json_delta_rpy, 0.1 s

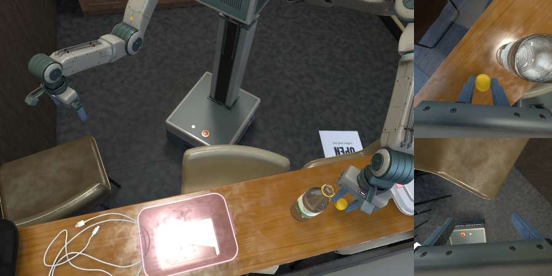R 724 -239 945, 0 0 -100, 0 -100 0, 110. L 584 677 1069, 14 -2 -99, -14 -99 0, 31. Camera 1003 436 1836, -44 -20 -87, -52 85 7

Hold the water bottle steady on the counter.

{"right": {"position": {"x": 0.0, "y": 0.1, "z": 0.0}}, "left": {"position": {"x": -1.8, "y": 1.7, "z": 24.0}, "rotation": {"roll": 0.0, "pitch": 0.0, "yaw": 0.9}, "grip": 0.00}}
